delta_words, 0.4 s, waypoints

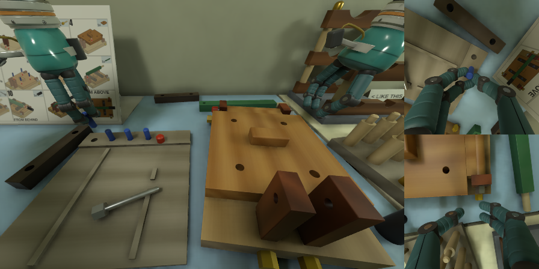R 272 154 286, -26 97 3, 11 0 99, 27, tips 0 -22 146, 12 22 147, -12 22 146. L -245 154 257, 0 100 0, -45 0 89, 0, tips 0 7 144, 12 -14 147, -12 -1 143. Base. Head 0 40. Camera 242, 0 64 77, 100 0 0

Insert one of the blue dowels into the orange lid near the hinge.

R right 0 tipaway 0 open 2t500500500i500500500m500500500 L right 99 up 49 away 2 tipnear 2 cw 10 tipleft 1 open 1t500489494i500515494m500503498 B500500500 E501500
